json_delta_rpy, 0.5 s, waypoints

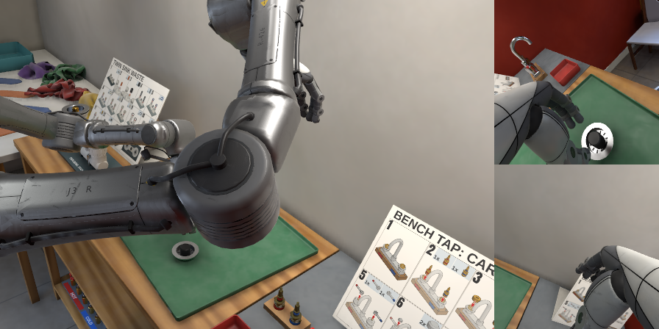R 667 -142 489, 0 0 -100, 100 0 0, 104, tips 9 -10 133, 25 112 135, 7 113 135, -11 113 131. L 555 94 103, -1 1 -100, 7 100 1, 39, tips 14 -23 134, 25 -78 136, 7 -78 135, -11 -44 71. Base. Camera 239 -785 843, 42 75 -51, 88 -46 5

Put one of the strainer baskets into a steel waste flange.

{"right": {"position": {"x": 0.1, "y": 0.3, "z": -0.1}, "rotation": {"roll": -0.1, "pitch": 0.0, "yaw": 0.0}}, "left": {"position": {"x": -5.5, "y": -15.6, "z": -16.4}, "rotation": {"roll": -0.4, "pitch": -0.4, "yaw": 0.6}, "grip": 0.38, "thumb": {"thumb_x": 0.2, "thumb_y": 0.5, "thumb_z": -0.3}, "index": {"index_x": 0.0, "index_y": -0.4, "index_z": 0.0}, "middle": {"middle_x": 0.0, "middle_y": -0.4, "middle_z": 0.6}, "ring": {"ring_x": 0.0, "ring_y": -0.1, "ring_z": -0.6}}}
